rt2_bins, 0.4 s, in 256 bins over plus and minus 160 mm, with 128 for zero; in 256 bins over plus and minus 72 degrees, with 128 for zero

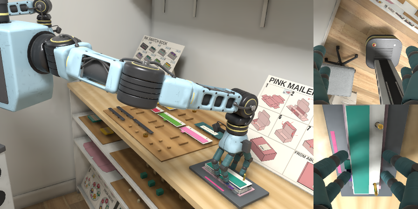R 258 -680 42, 0 1 -100, 87 -50 -1, 48, tips 19 -33 131, 19 32 131, -19 32 131, -19 -32 131. L 416 222 237, 0 0 -100, 0 -100 0, 112, tips 19 66 131, 19 -66 131, -19 -66 131, -19 66 131. Base. Camera -509 -827 538, 83 43 -36, 48 -88 4

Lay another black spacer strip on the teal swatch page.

0 135 139 173 128 128 128 131 128 128 128 128 128 128 128 129 128 128 128 128 128 128 128 128 128 128 0 128 128 128 128 128 128 128 128 128 128 128 128 128 128 128
